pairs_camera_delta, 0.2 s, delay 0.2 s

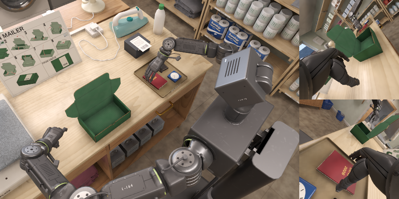R 34 -133 1358, -9 56 82, -68 57 -46, 81, tips 13 -11 103, 18 87 105, 3 90 105, -11 90 102, -24 88 86. L -374 163 1021, -8 25 97, -38 89 -26, 40, tips 12 -3 105, 13 -75 105, 5 -37 62, -8 -34 55, -18 -33 50. Base. Camera 1945, 9 -56 -83

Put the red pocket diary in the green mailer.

R: position x=-2 y=+13 z=+19 rotation rx=+0.3 ry=-0.1 rz=-0.3 thumb thumb_x=+0 thumb_y=+0 thumb_z=+0 index index_x=+0 index_y=+2 index_z=-1 middle middle_x=+0 middle_y=-1 middle_z=+0 ring ring_x=+0 ring_y=+0 ring_z=+0 little little_x=+0 little_y=-1 little_z=+1 | L: position x=+0 y=+0 z=+0 grip=-1 thumb thumb_x=+0 thumb_y=+0 thumb_z=+0 index index_x=+0 index_y=+0 index_z=+0 middle middle_x=+0 middle_y=+0 middle_z=+1 ring ring_x=+0 ring_y=+0 ring_z=+0 little little_x=+0 little_y=+0 little_z=+0 | base forward=+0 left=+0 turn_left=+0.0
